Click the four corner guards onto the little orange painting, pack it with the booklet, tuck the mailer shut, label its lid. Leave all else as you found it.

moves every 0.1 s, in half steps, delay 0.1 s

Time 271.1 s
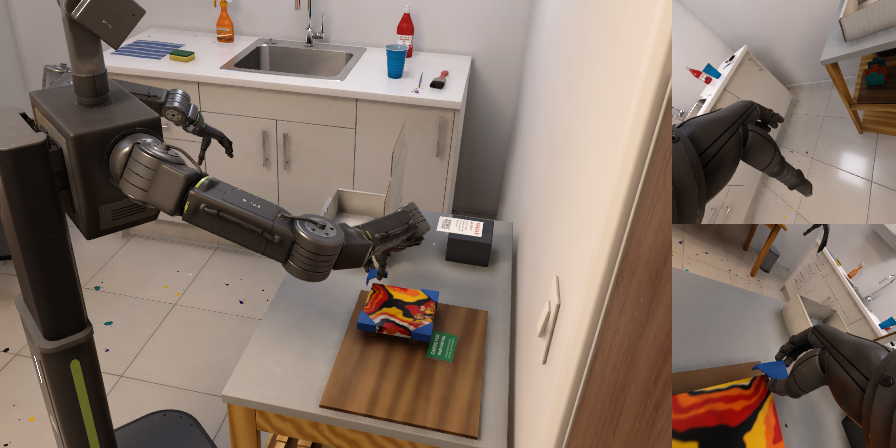C531 R527715559500600500449500586025t513520605i520557606m505558605r492534554l482533548e492654488 L417702680500600500420500441081t513510603i518411604m503410605r489410602l476412586e325642660

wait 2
R499506497500502500500
R501512498500504500500
R502522497500506500500
R503526495
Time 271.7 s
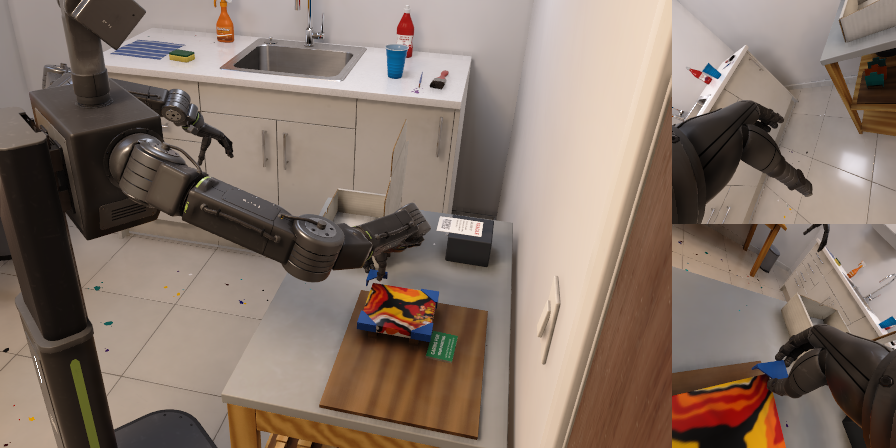C531 R527716559500600500450500587025t513520605i520557606m505558605r492534554l482533548e492655489 L417702680500600500420500441081t513510603i518411604m503410605r489410602l476412586e325642660

R505524492
R505516489
R505508489
R504502490i499499500m500499500
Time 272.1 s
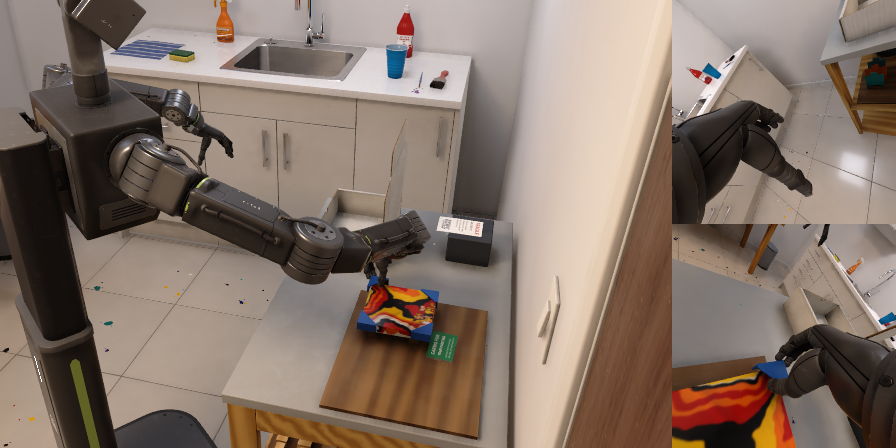C531 R528720558500600500452500588025t513520605i520557606m505558605r492534554l482533548e491656489 L417702680500600500420500441081t513510603i518411604m503410605r489410602l476412586e325642660

Rt500501500i500499500
Rt500499500i500501500m500501500
Rt500498500i500501500m500501500
Rt500497500i500502500m500502500
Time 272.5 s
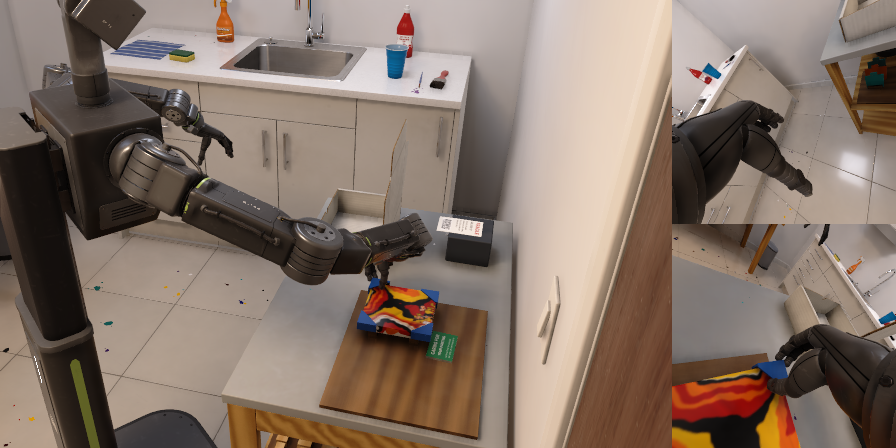C531 R528720557500600500452500588027t513519605i520558606m505558606r492534554l482533548e491656489 L417702680500600500420500441081t513510603i518411604m503410605r489410602l476412586e325642660

Rt500497500i500503500m500503500 L499498497
Rt500496500i500505500m500505500
Rm500503500r500500501l500500501
Rt500499500
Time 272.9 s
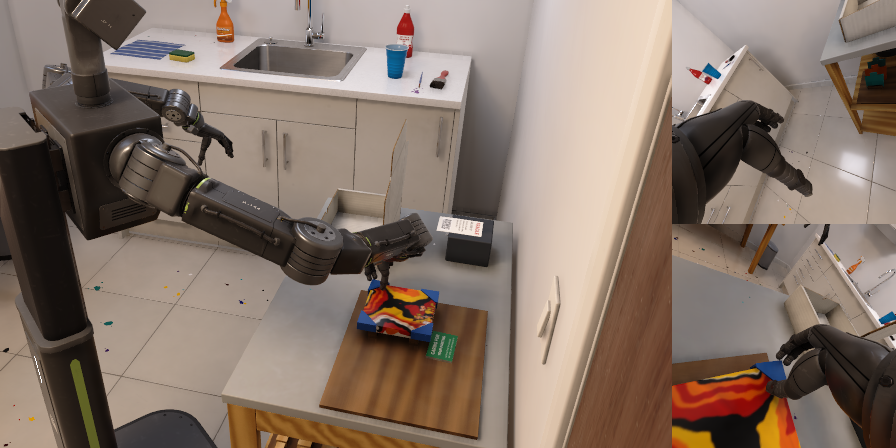C531 R529720557500600500452500588034t513515605i520562606m505562606r492534554l482533548e491656489 L417702680500600500420500441081t513510603i518411604m503410605r489410602l476412586e325642660

Rt500500499
Rr500500501l500500501
hold
Ri500499500
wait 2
R499496497t500496500i500504499m500505499
R501492494
R508486486m500504500
R515486476500498500500
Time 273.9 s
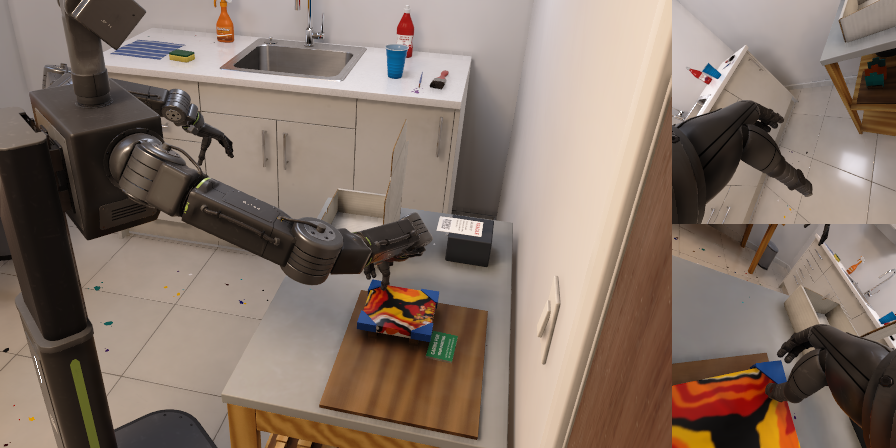C531 R529720557500600500452500588042t513512604i520566605m505567605r492533555l482533550e491656489 L417702680500600500420500441081t513510603i518411604m503410605r489410602l476412586e325642660

R523492467500496500500e503488502
R528500463500496500500
R524508470500496500500
R515514479
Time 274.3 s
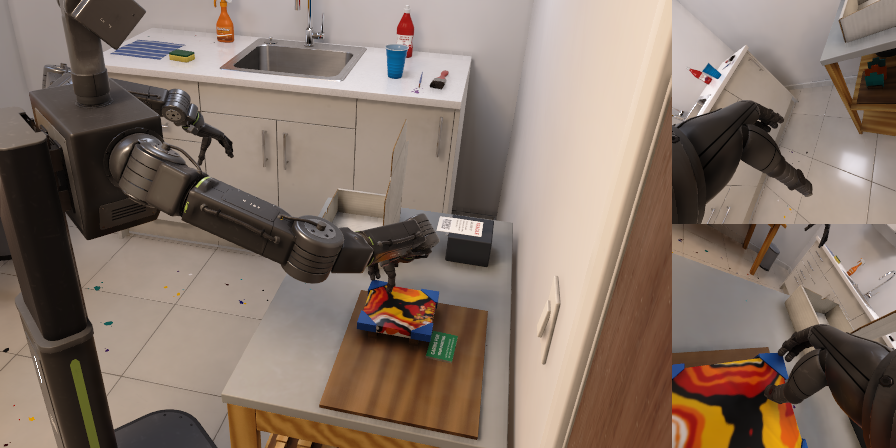C531 R532719552500600500450500587044t513511604i520567605m505568605r492533555l482533550e492654489 L417702680500600500420500441081t513510603i518411604m503410605r489410602l476412586e325642660

R506520487
R501522494
R500524496
R500526496i499500501
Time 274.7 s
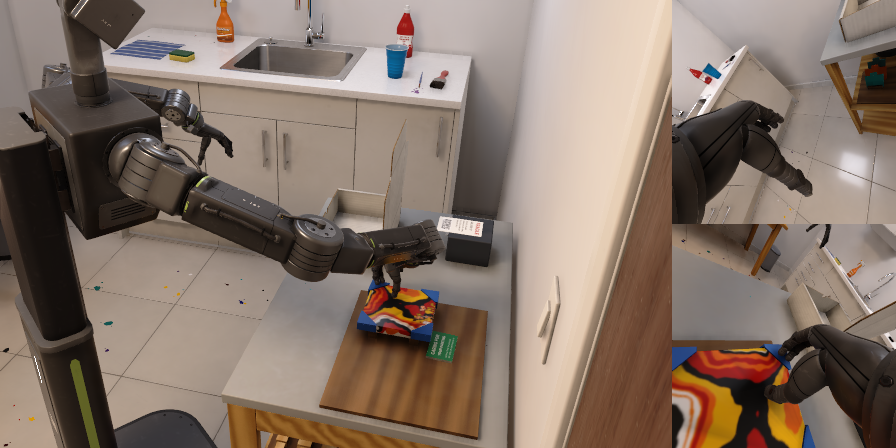C531 R534720551500600501449499586044t513511604i520567604m505568605r492533555l482533550e492655490 L417702680500600500420500441081t513510603i518411604m503410605r489410602l476412586e325642660

Rm500499501
hold
Ri499502501
hold
